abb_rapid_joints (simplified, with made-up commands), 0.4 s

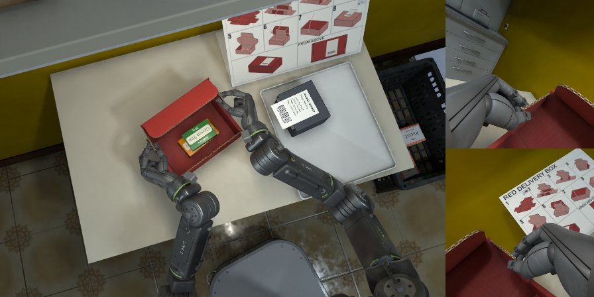R joints 35 19 -31 106 -11 -63 120, 660 -117 166, 77 56 -30, 59 -81 0, 0, tips 16 31 104, 19 43 105, 7 44 105, -9 36 47, -18 35 43. L joints 32 6 -35 108 -36 -81 127, 626 98 168, 91 -29 -30, -31 -95 0, 0, tips 15 -32 104, 21 -44 106, 6 -44 104, -9 -36 47, -18 -35 43. Torso joints 600. Base. Camera 376 30 1052, 18 -10 -98, -46 -89 0
T_ROB_R: MoveAbsJ [34.5,19.3,-31.2,105.6,-10.8,-62.6,120.4], v10, fine, tool0;
T_ROB_R: g_MoveTo 0.0;
T_ROB_R: Set_thumb [16.2,30.9,104.4];
T_ROB_R: Set_index [19.5,43.4,104.5];
T_ROB_R: Set_middle [7.5,43.7,105.0];
T_ROB_R: Set_ring [-8.9,35.9,47.2];
T_ROB_R: Set_little [-18.4,35.0,42.9];
T_ROB_L: MoveAbsJ [31.8,6.5,-34.9,107.6,-36.2,-81.3,127.0], v10, fine, tool0;
T_ROB_L: g_MoveTo 0.0;
T_ROB_L: Set_thumb [15.0,-32.1,104.1];
T_ROB_L: Set_index [21.0,-43.9,105.9];
T_ROB_L: Set_middle [5.6,-43.6,104.0];
T_ROB_L: Set_ring [-8.9,-35.8,46.8];
T_ROB_L: Set_little [-18.3,-35.0,42.6];
Set_torso [599.8];
Set_base [0.0,0.0,0.0];

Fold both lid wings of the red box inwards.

T_ROB_R: MoveAbsJ [32.6,14.5,-32.7,105.8,-20.9,-65.7,124.9], v50, fine, tool0;
T_ROB_R: Set_thumb [15.0,51.5,95.3];
T_ROB_R: Set_index [17.6,35.2,101.0];
T_ROB_R: Set_middle [3.6,30.9,98.3];
T_ROB_R: Set_ring [-9.1,36.1,47.1];
T_ROB_R: Set_little [-18.0,35.1,42.8];
T_ROB_L: MoveAbsJ [29.7,-0.7,-34.6,103.7,-47.1,-81.2,129.1], v80, fine, tool0;
T_ROB_L: g_MoveTo 0.3;
T_ROB_L: Set_thumb [17.7,-54.4,94.1];
T_ROB_L: Set_index [15.1,-27.6,98.1];
T_ROB_L: Set_middle [4.8,-37.1,101.3];
T_ROB_L: Set_ring [-9.1,-36.0,46.5];
T_ROB_L: Set_little [-17.6,-34.1,43.2];
